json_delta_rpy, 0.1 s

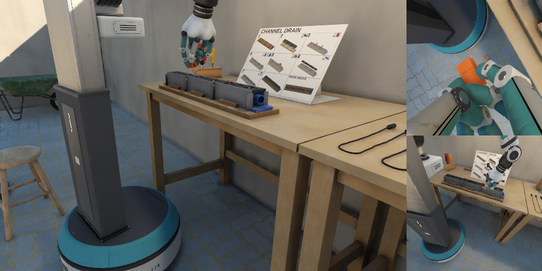R 123 -458 1029, 6 37 -93, -15 -92 -37, 18, tips 0 29 97, 16 -5 150, 5 -10 115, -6 -9 116, -16 -5 150. Base. Camera -493 -1157 1100, 65 68 -34, 72 -69 -1

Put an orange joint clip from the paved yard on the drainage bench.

{"arm": {"position": {"x": 20.6, "y": 8.7, "z": 9.4}, "rotation": {"roll": 0.5, "pitch": -0.1, "yaw": -0.2}, "grip": 0.11}}
